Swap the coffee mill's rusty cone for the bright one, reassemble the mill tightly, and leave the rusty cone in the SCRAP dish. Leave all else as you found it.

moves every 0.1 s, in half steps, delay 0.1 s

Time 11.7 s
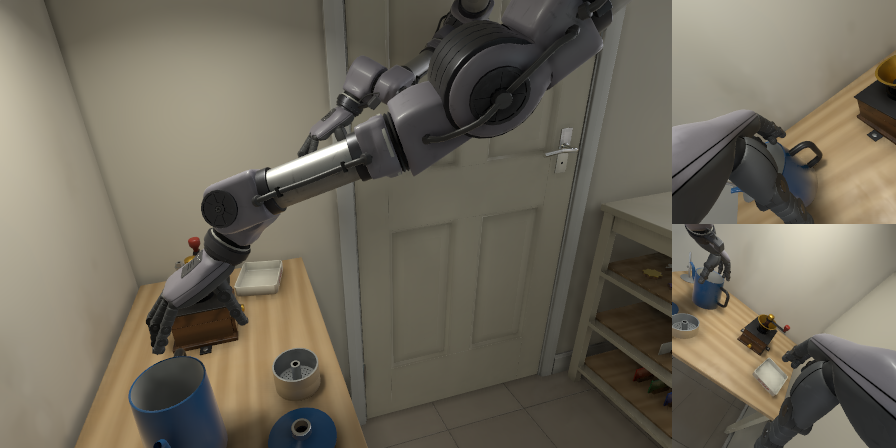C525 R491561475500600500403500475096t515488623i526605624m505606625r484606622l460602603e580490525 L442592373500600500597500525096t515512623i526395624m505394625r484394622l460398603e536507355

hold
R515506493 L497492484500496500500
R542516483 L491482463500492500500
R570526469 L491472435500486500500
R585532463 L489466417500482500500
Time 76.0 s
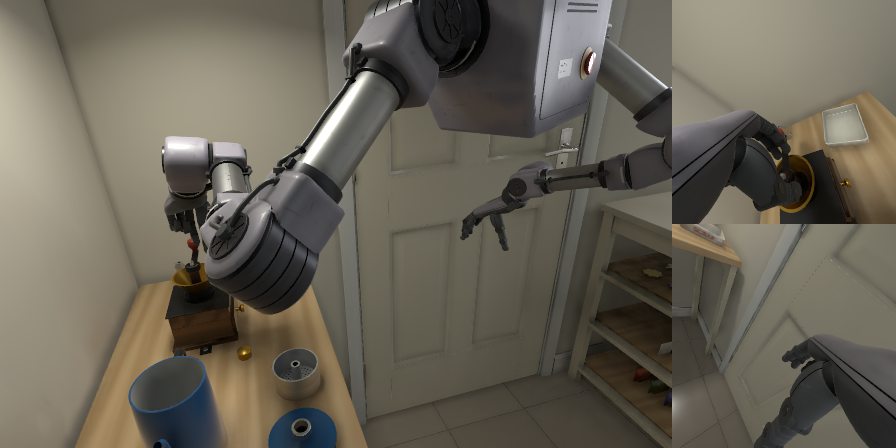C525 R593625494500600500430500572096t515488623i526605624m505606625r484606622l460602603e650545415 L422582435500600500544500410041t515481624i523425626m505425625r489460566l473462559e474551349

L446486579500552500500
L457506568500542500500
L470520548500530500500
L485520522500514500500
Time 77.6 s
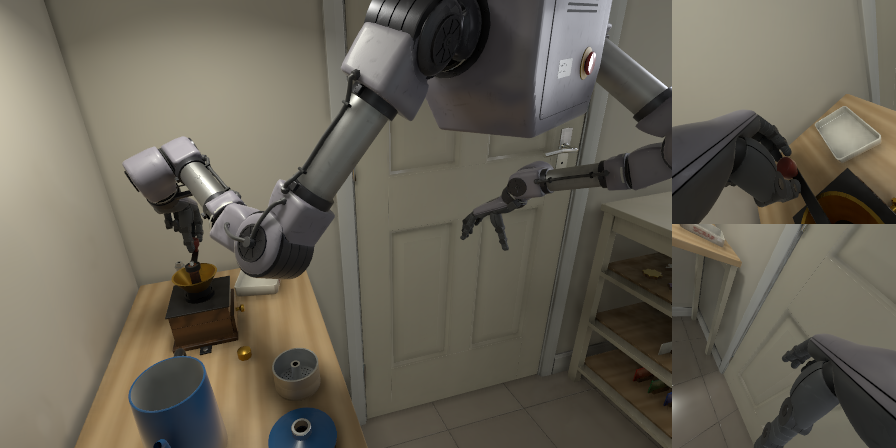C525 R593625494500600500430500572096t515488623i526605624m505606625r484606622l460602603e650545415 L410593451500600500511500401030t515476625i522432626m505431625r489460566l473462559e473562379

Lt500495500i499506500m500505500
Lt500495500i499506500m500505500
Lt500495500i500501500m500505500
Lt500500499m500505499
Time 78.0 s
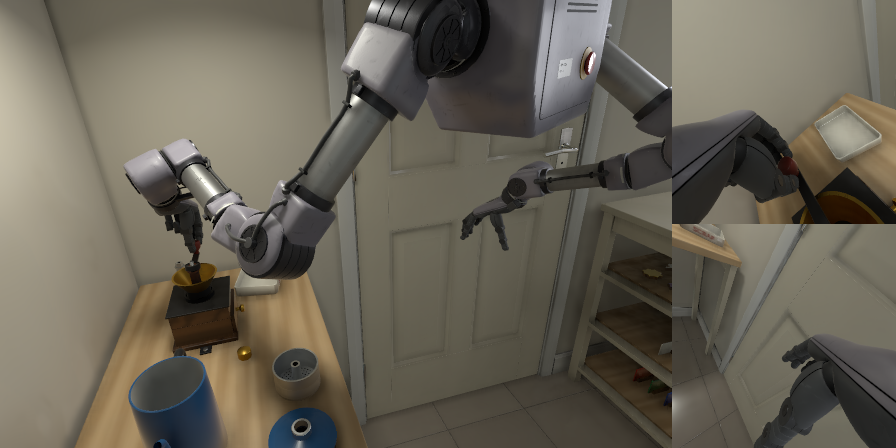C525 R593625494500600500430500572096t515488623i526605624m505606625r484606622l460602603e650545415 L410593451500600500511500401021t515472625i522436626m505437626r489460566l473462559e473562379

Lt500497499i500504499m500501499
Lt502479493i499514496m500509496r500500499l500500499
Lt504464485i498521493m500515493r500500497l500500497
Lt505462483i498521492m500516492
L500496500t505462482i498522491m500516492r500500497l500500498
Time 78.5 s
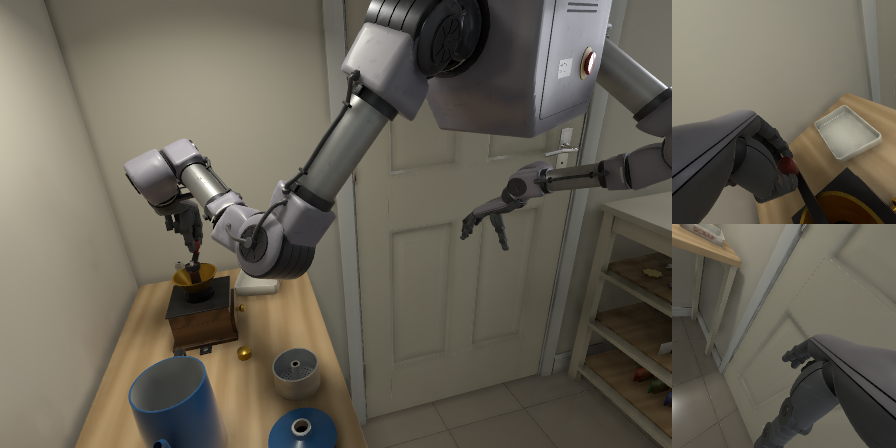C525 R593625494500600500430500572096t515488623i526605624m505606625r484606622l460602603e650545415 L410593451500600500511500401017t515470624i522437626m505439625r489460564l473462557e473562379

L500480500t505462482m500517492r500500497l500500498
L498464500t506461481i498523490m500517491l500500498
L491454491t506459479i498525489m500519490r500500497l500500498
L485458478502498500500t507456477i498526489m500520490l500499498
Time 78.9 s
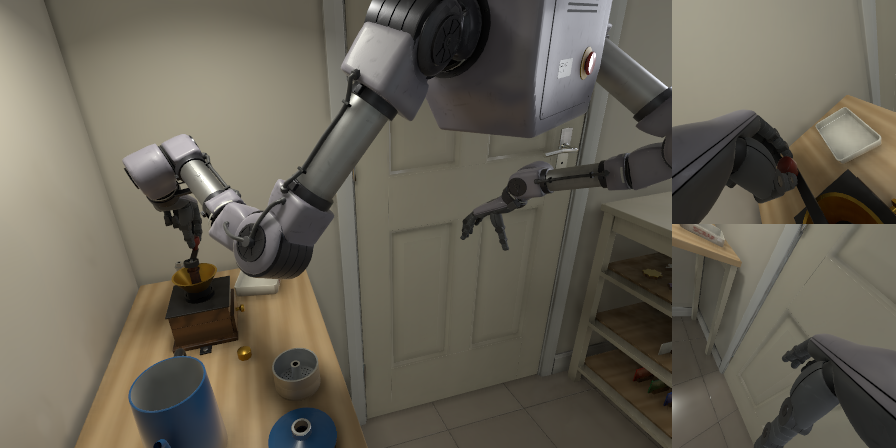C525 R593625494500600500430500572096t515488623i526605624m505606625r484606622l460602603e650545415 L410588451500600500511500401016t514470624i522438626m505439625r489460560l473462555e471560377

L469484453t508453472i498528487m500522488r500499497l500499498
L454512430502496500500l500499498
L446536419504494501500l500499498
L447550421506492503500t510453473r500499499
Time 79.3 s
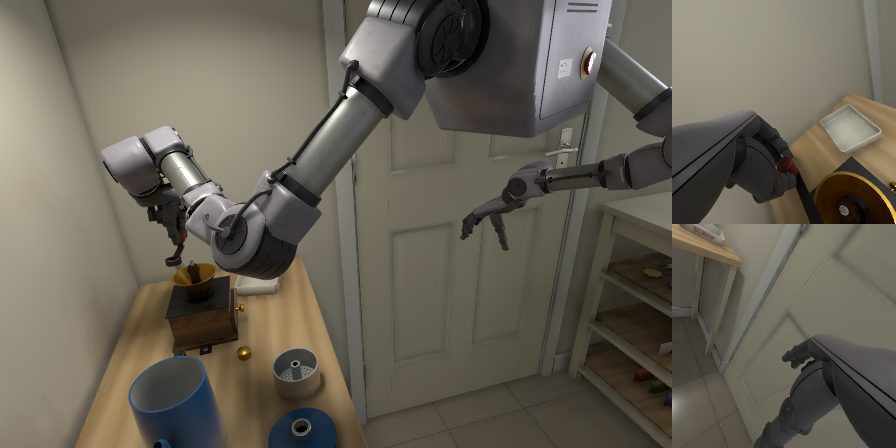C525 R593625494500600500430500572096t515488623i526605624m505606625r484606622l460602603e650545416 L403586440499600501514501401016t513469624i522438626m505439625r488459557l473461552e467553365

L452564428506492503500
L457574435506492503500
L464584444506492503500r500499499l500499500
L469590453504492503500
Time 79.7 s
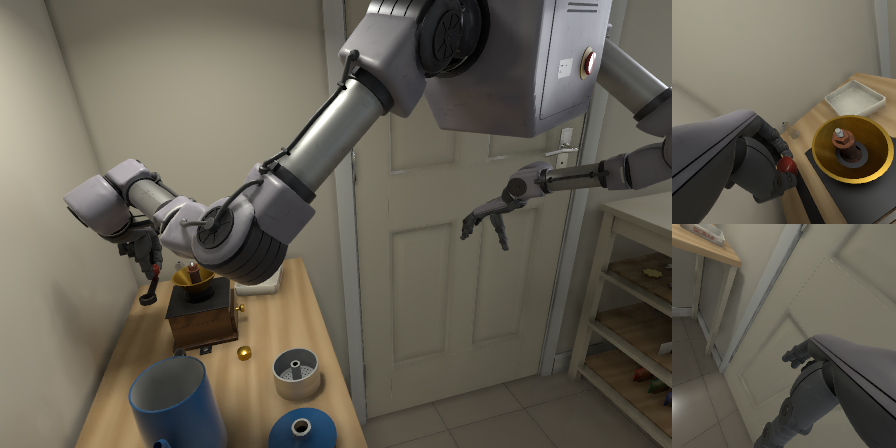C525 R593625494500600500430500572096t515488623i526605624m505606625r484606622l460602603e650545415 L393600426498600505519506402016t513469624i522438626m505439625r488458556l472460551e467550359

L477600464504494503500
L484598475504494503500
L492590487
L495568495
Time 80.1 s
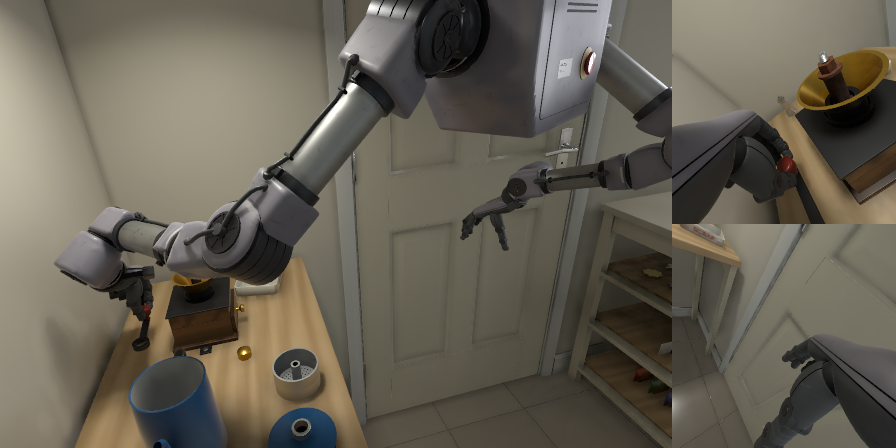C525 R593625494500600500430500572096t515488623i526605624m505606625r484606622l460602603e650545415 L389620419496600508524509403016t513469624i522438626m505439625r488457556l472460551e467554367

L498548500500498502500
L498534500
L500518498500500500500
hold
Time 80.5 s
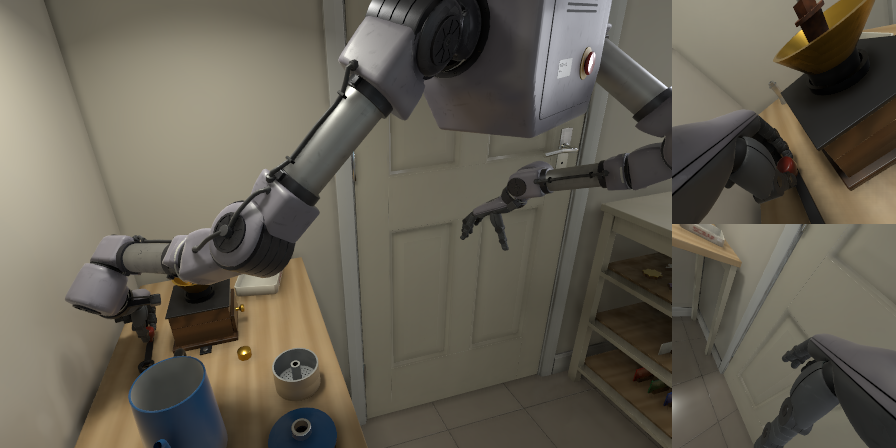C525 R593625494500600500430500572096t515488623i526605624m505606625r484606622l460602603e650545415 L388630419496600509524509403016t513469624i522438626m505439625r488457556l472460551e467556373

Lt511453472
hold
Lt508463483i498522491m500517492
Lt502486496i499508498m500506498
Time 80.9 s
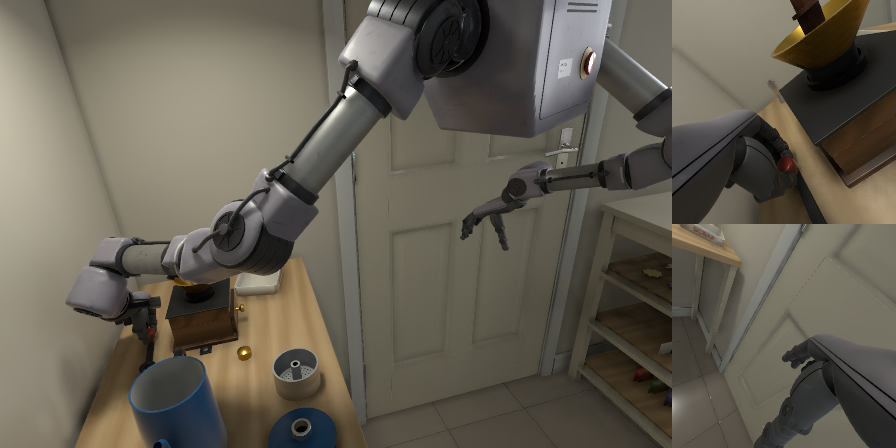C525 R593625494500600500430500572096t515488623i526605624m505606625r484606622l460602603e650545415 L388630419496600509524509403016t514469624i522438626m505439625r488457556l472460551e467555373

L502502500500498500500t499500500i500499500m500499500
Lt499500500
Lt499500500m500499500
Li500500499
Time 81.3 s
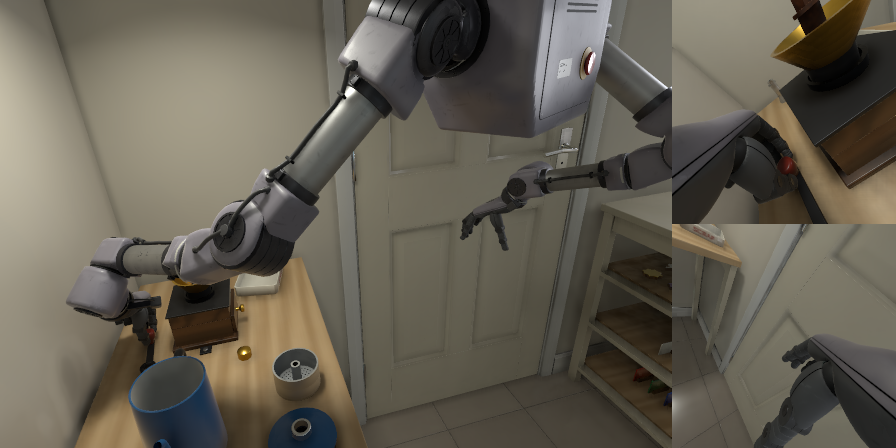C525 R593625494500600500430500572096t515488623i526605624m505606625r484606622l460602603e650545415 L388630419496600509525509404021t513472625i522436626m505437625r488457556l472460551e467556372

L500500500t500502499i500498499m500498499
Lt501506499i501494499m500493499r500501503l500501502
L500496500t502509500i501491500m500488500r500502506l500501504
L500474500t501508500i501492500m500489501r500502507l500501504
L500448500500502500500t501501500i500498500m500497500r500501506l500501504
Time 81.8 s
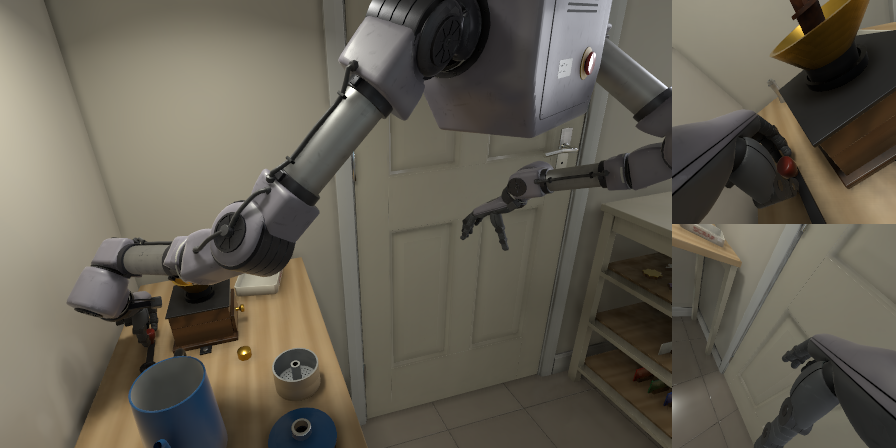C525 R593625494500600500430500572096t515488623i526605624m505606625r484606622l460602603e650545415 L388630419496600509525509404036t515479624i523428625m505427625r488459560l472461554e467556371

L506422501498502500500t500502500i500498500m500498500r500500504l500501504
L513404506496500497500t500505500i500495500m500496500r500500503l500501503
L528398512494500497500t500509500i501491500m500492500l500501502
L540402518494500497500t500510500i501490500m500490500
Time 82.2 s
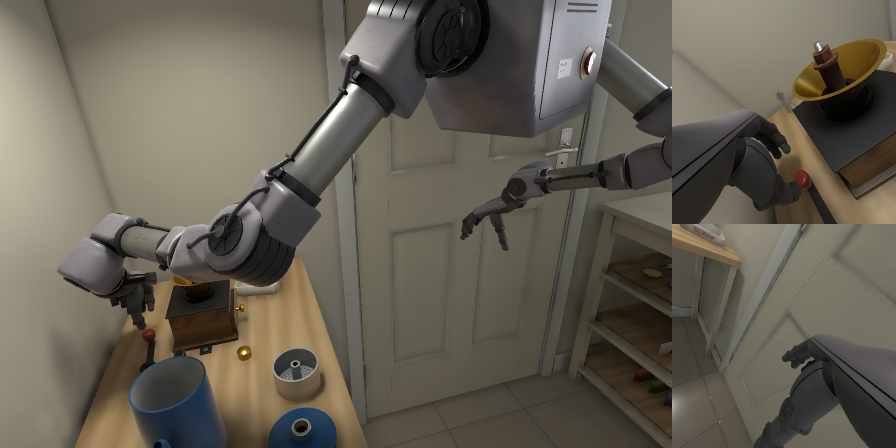C525 R593625494500600500430500572096t515488623i526605624m505606625r484606622l460602603e650545415 L390613419496600507525507403046t515483624i523423625m505422625r489460566l473462559e468551358

L555412524494500497500t500511500i501489500m500489500
L568420531495500495500t500511500i501489500m500489500
L580436534495500495500t500511500i501489500m500489500
L584452535t500511500i501490500m500489500
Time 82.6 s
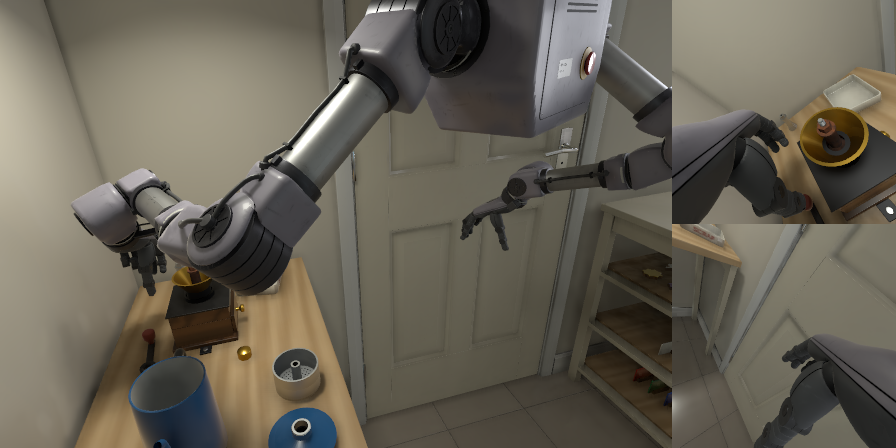C525 R593625494500600500430500572096t515488623i526605624m505606625r484606622l460602603e650545415 L402595424498600502525502403073t515497624i525409625m505408625r489460566l473462559e470545347

L574476531498500498500t500511500i501493501m500489500
L553500522498500498500t501510499i501491499m500491500
L528506514
hold
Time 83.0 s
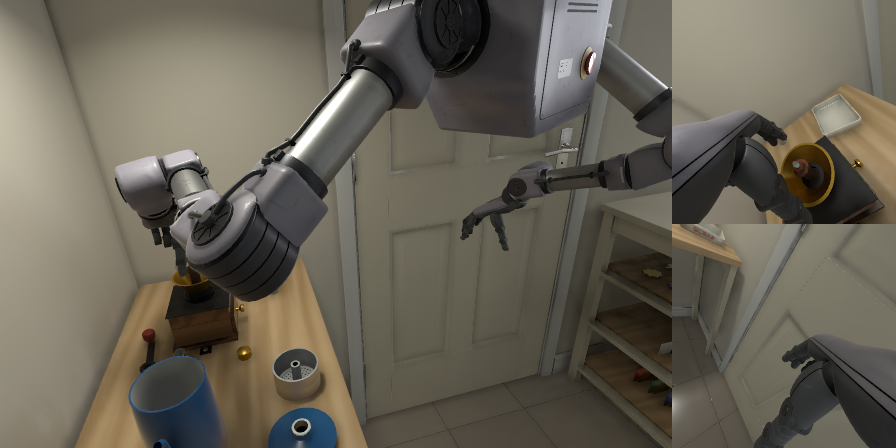C525 R593625494500600500430500572096t515488623i526605624m505606625r484606622l460602603e650545415 L416591430499600500525500403096t515510624i526397625m505395625r489460566l473462559e473546344

L498500500
hold
hold
hold
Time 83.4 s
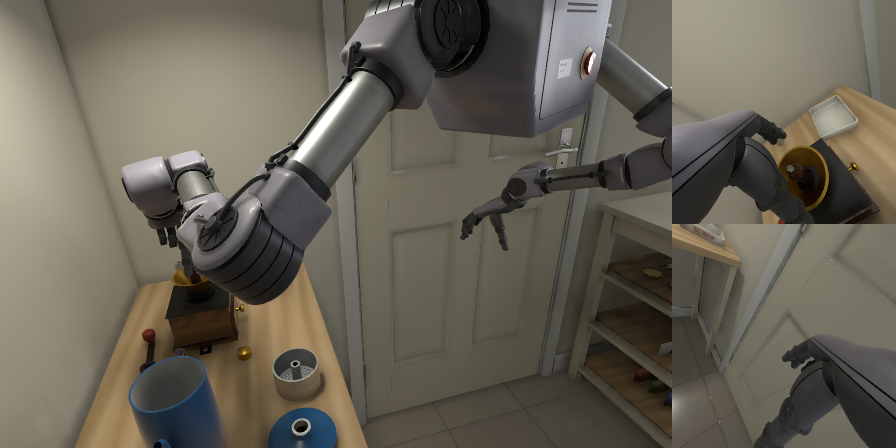C525 R593625494500600500430500572096t515488623i526605624m505606625r484606622l460602603e650545415 L416591430500600500525500403096t515512623i526397625m505394625r489460566l473462559e473546344

hold
L500526502
L502552502500502498500t500499500i500501500m500502500
L504560503t500495501i500504500m500506500
R500500500 L500546500t500492501i499507500m500509500
